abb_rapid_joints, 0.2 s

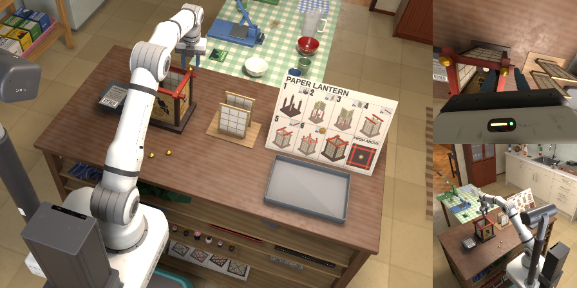R joints -2 43 64 0 73 167, 724 24 230, 0 0 -100, 26 -97 0, 41. Torso joints 490. Base. Camera -476 -407 1282, 63 16 -76, 31 -95 6
MoveAbsJ [-2.0,42.9,64.4,0.0,72.9,167.0], vmax, fine, tool0;
g_MoveTo 40.5;
Set_torso [489.7];
Set_base [0.0,0.0,0.0];

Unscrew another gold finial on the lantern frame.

MoveAbsJ [-2.1,43.0,65.1,0.0,72.0,167.0], vmax, fine, tool0;
Set_base [-0.2,0.0,0.0];
